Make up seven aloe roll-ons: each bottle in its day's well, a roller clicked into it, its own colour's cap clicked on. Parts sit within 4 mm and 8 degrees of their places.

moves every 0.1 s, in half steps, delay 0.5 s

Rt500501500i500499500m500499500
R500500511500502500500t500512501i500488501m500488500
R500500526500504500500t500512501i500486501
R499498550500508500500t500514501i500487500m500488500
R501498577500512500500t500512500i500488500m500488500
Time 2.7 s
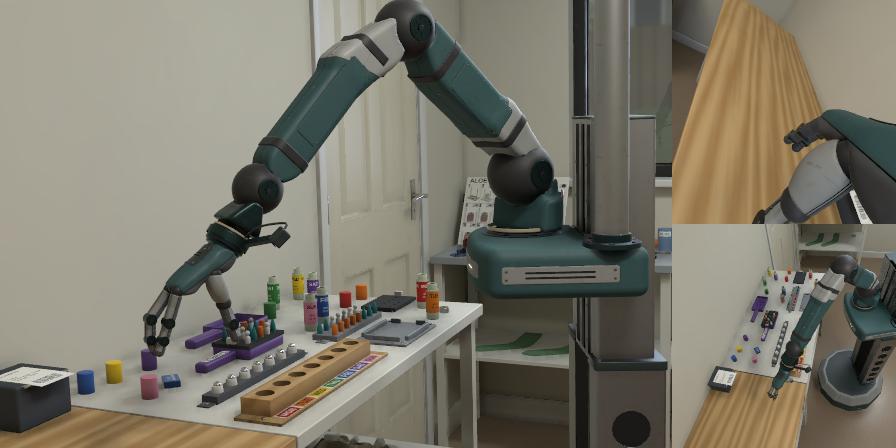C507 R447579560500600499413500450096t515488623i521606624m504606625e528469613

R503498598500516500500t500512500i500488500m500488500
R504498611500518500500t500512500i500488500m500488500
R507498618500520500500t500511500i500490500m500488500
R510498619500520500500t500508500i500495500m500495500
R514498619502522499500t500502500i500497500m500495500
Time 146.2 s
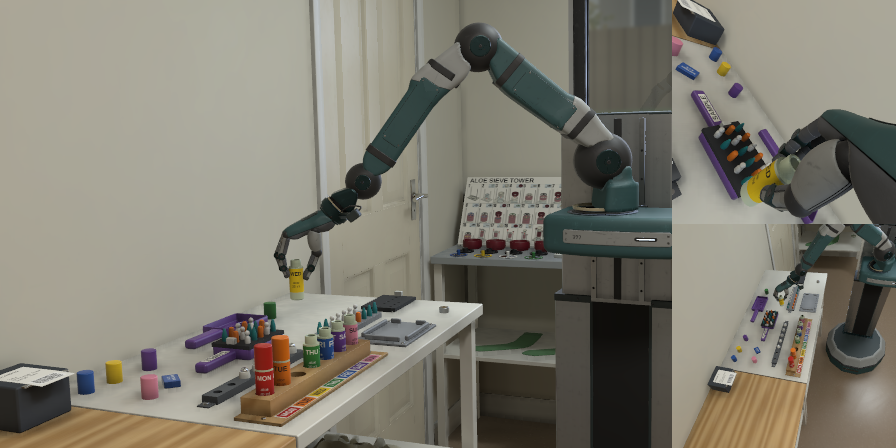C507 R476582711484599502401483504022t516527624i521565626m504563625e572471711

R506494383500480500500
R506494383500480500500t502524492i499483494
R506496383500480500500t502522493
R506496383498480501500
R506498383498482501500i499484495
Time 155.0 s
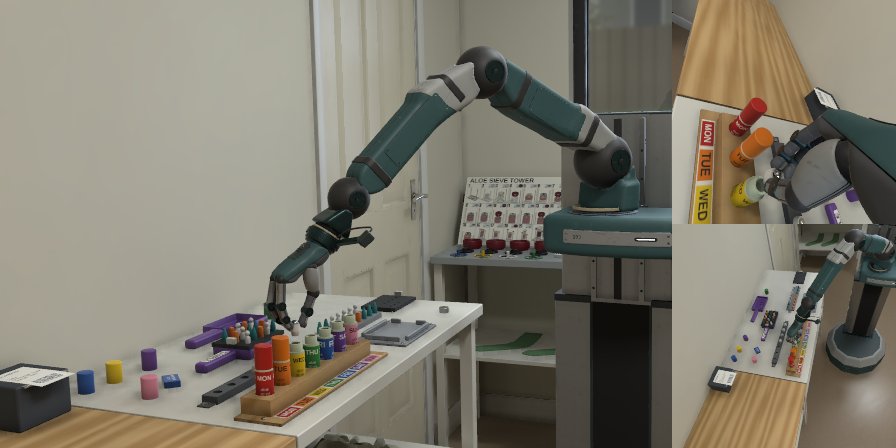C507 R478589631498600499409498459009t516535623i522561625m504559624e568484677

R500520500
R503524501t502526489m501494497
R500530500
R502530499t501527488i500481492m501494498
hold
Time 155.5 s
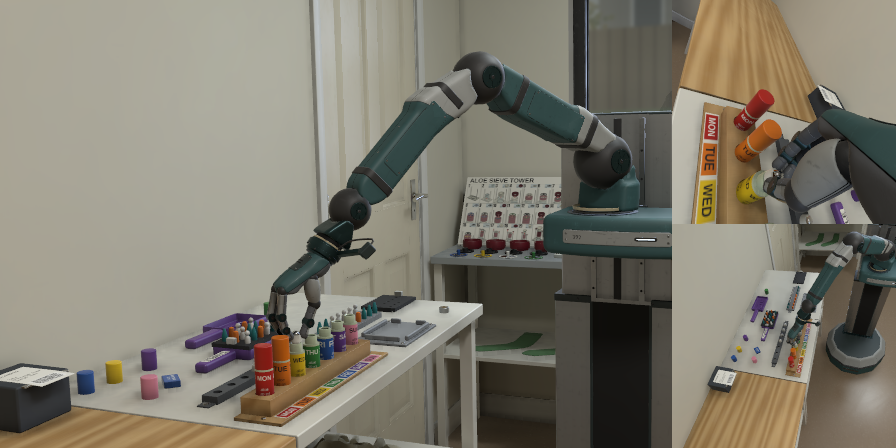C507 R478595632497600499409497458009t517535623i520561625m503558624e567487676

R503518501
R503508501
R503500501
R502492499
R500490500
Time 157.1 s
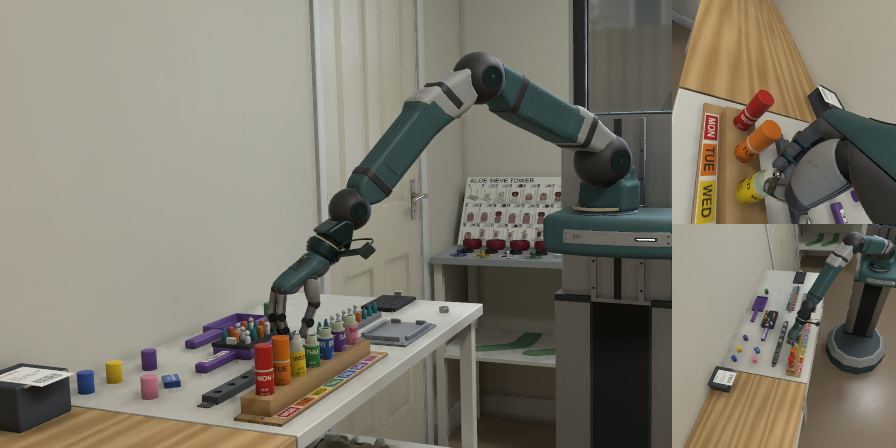C507 R478595632497600499409497458010t517535623i520562625m504559624e567487676

Ri502500500
R500498500
R500486500
R499474503
R490466513500502500500
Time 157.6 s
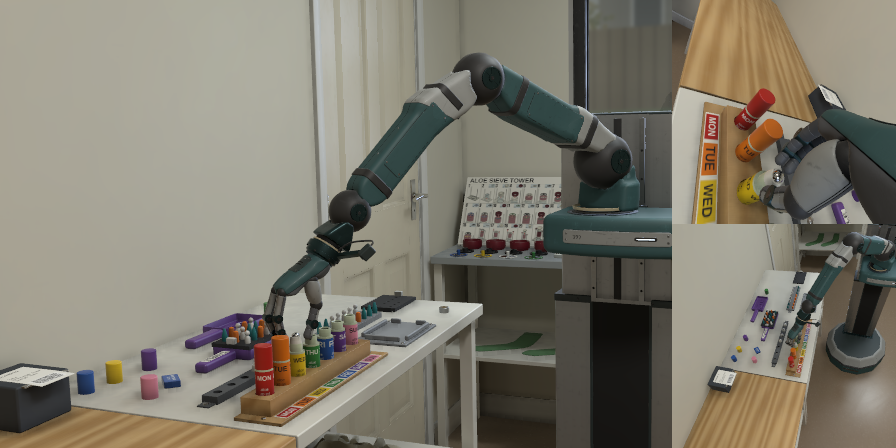C507 R478595632497600499409497458028t516526624i519570625m504568625e566487676

R481470527500506500500
R464488545501510497500
R451512561501512497500
R443532571501514497500
R440540574501514497500
R443548571501514497500
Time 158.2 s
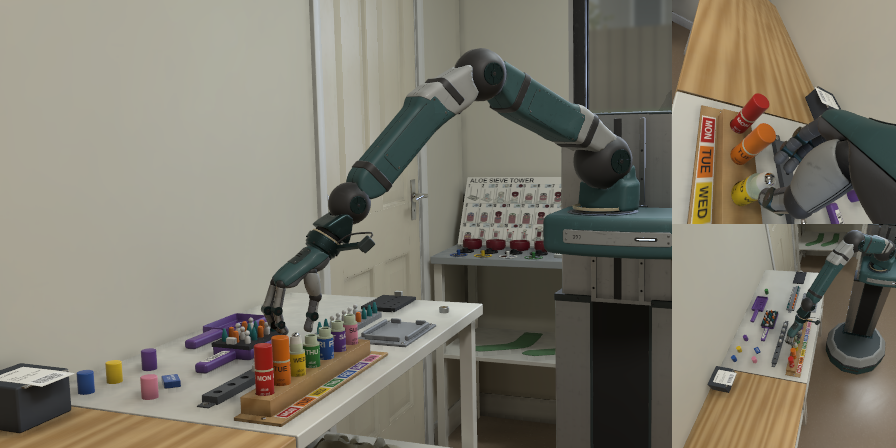C507 R478591632497600499409497459031t516524625i521570625m504570625e567485677

R452556563502512499500
R470564543
R485562521
R495554509
R499542503
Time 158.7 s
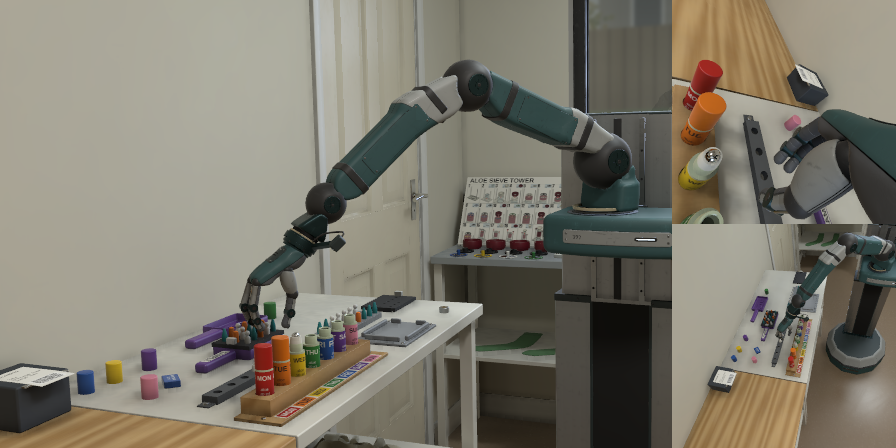C507 R466594647500600500405500469031t516524625i521570625m504570625e561492683

R500530500498502501500
R500520500
R500510500500500500500
hold
hold
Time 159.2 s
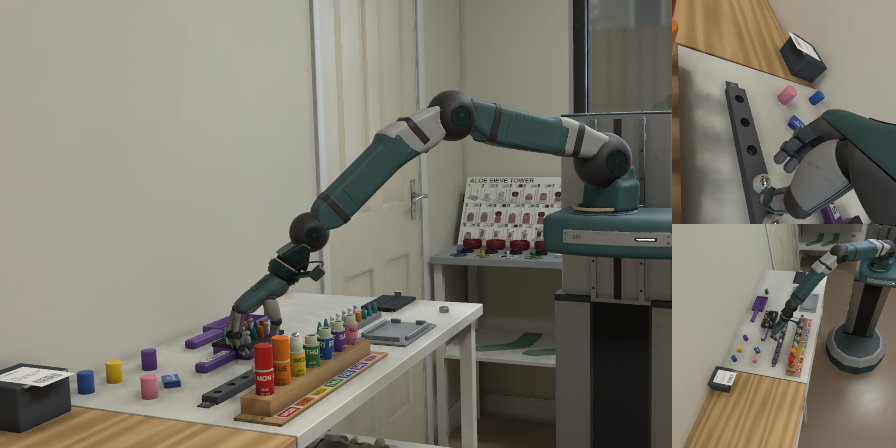C507 R459609657500600501403500474031t516524625i521570625m504570625e555505686

R502502499t499507500i500494500m501494500
R500504500t500504499i500497500m501499500
R500504500t501513497i500493498m500496499
R500502500t500505500i500495500m500495500
Rt499501501m500495500
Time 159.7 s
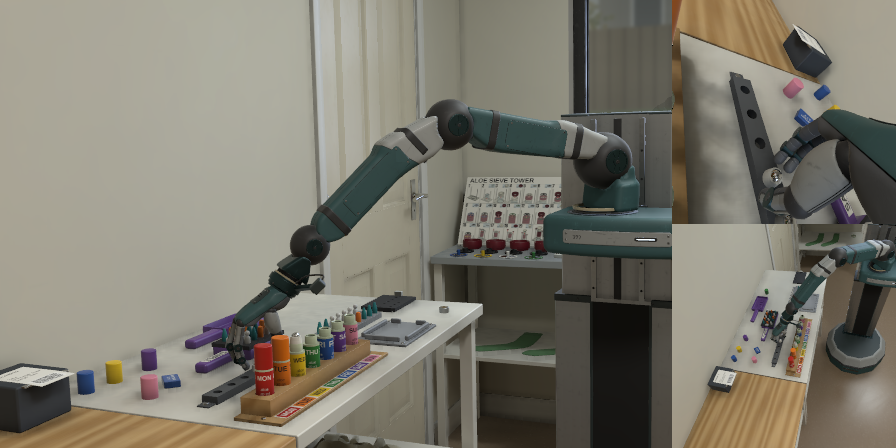C507 R459613657500600500403500474031t516524625i521570625m504570625e554508686

Rt499494501i500503501m500495500
Rt500502499i500498499m500499499
Rt501512497i500492498m500497499
Rt502521494i499486496m500495498
R500498500t503523491i499484494m500493497
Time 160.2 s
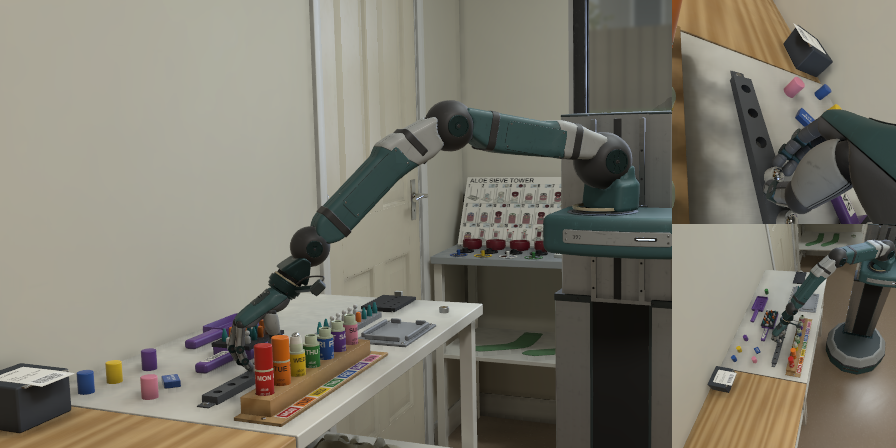C507 R459614657500600500403500474015t516533624i521563625m504564625e554509686

R500488500i499484494
R500472500t503522491i499483493m501492497
R500448500i499482493
R502430499499500503500t503523491
R515422494
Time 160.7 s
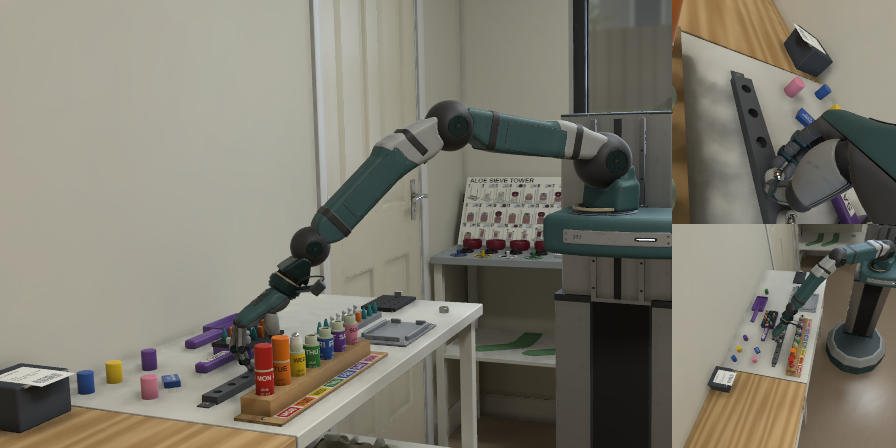C507 R459614657500600500403500474011t515535624i521561625m504560625e554509686

R531422485499498503500t503524490i499482493m500491496
R554434474499494503500
R573448466499490503500
R581462460501490502500
R577472462500490500500
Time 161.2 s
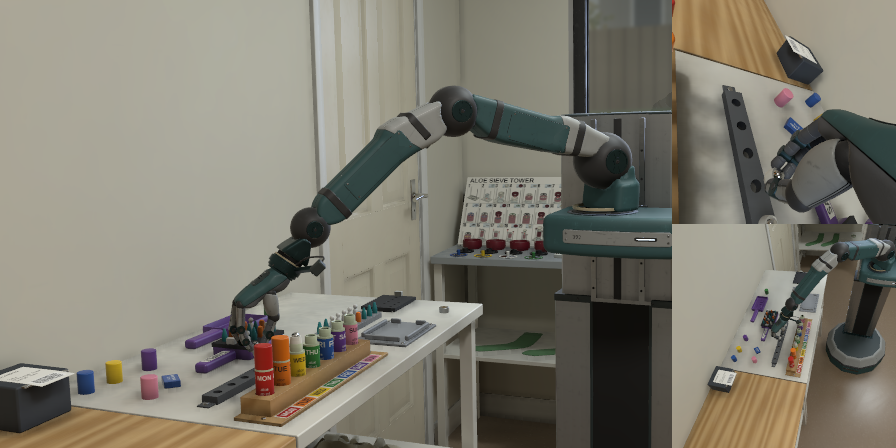C507 R459603657499600500403499474010t515535623i521561625m505560625e556502686

R568488466499492498500
R554500474499492498500
R534510482
R516514491t505525490
R505510496
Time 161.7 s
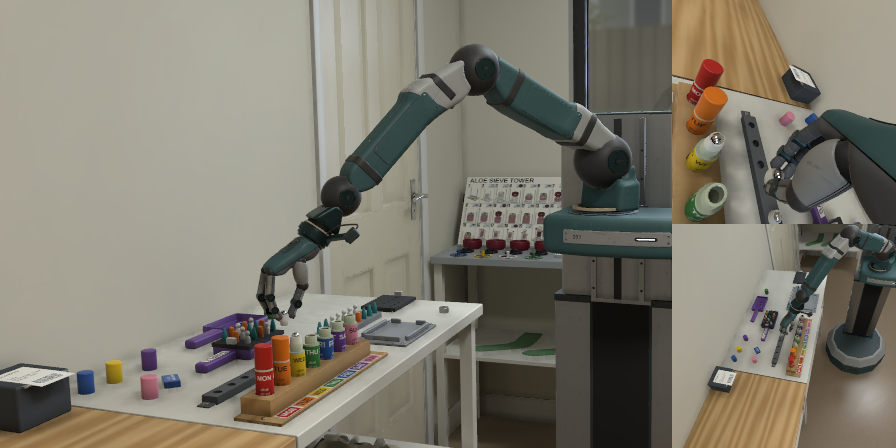C507 R475589649496600499405496468010t514535623i522560625m504560625e566483685

hold
hold
hold
R502512499502498499500t505526489i498481492
R504524498t505526488m500491495
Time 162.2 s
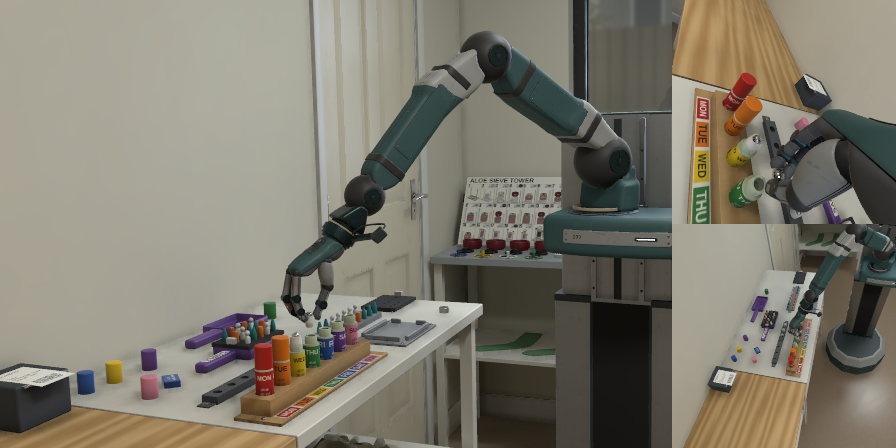C507 R484590644497600498407497464010t515535624i522560625m504560625e571477682

R501528497
R499522498i499480491
R500520500
R500520500
R503524501
R502530499
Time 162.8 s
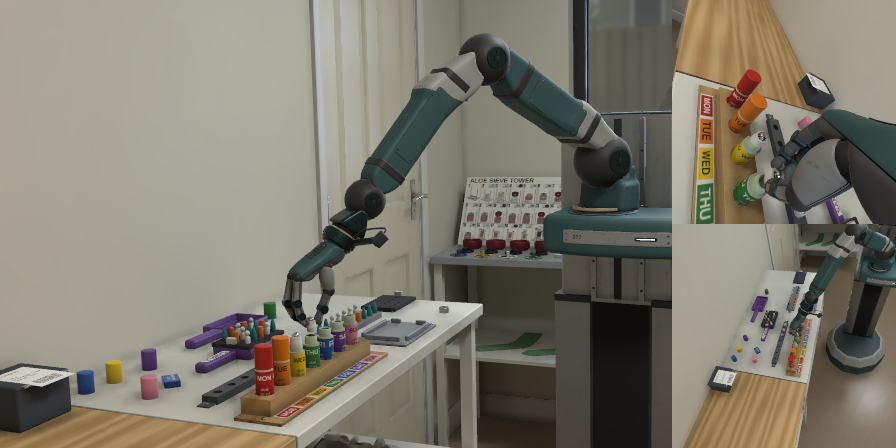C507 R485592644498600499407497463009t515535624i521561625m504560625e570479682

R502530499t503527488i496482493m501493498
hold
R502518499
R502508499
R502500499
